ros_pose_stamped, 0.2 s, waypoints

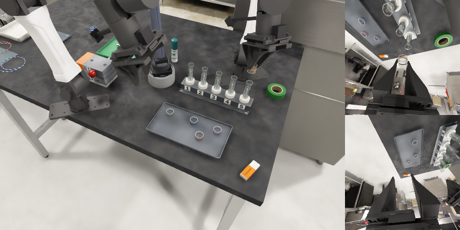R 222 -95 218, 25 35 -90, -73 68 6, 42. L 201 229 172, 39 -2 -92, -17 98 -9, 24. Camera 682 -129 603, -63 16 -76, 25 97 -1
right_pose: {position: {x: 0.2219, y: -0.0950, z: 0.2178}, orientation: {x: -0.381, y: 0.897, z: 0.116, w: 0.191}}
right_gripper: {position: 0.0418}
left_pose: {position: {x: 0.2009, y: 0.2293, z: 0.1724}, orientation: {x: -0.090, y: 0.976, z: -0.026, w: 0.195}}
left_gripper: {position: 0.0240}

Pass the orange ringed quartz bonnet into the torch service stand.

right_pose: {position: {x: 0.2214, y: -0.0951, z: 0.2176}, orientation: {x: -0.378, y: 0.899, z: 0.116, w: 0.189}}
left_pose: {position: {x: 0.1990, y: 0.2379, z: 0.1676}, orientation: {x: -0.091, y: 0.978, z: 0.016, w: 0.189}}
left_gripper: {position: 0.0208}
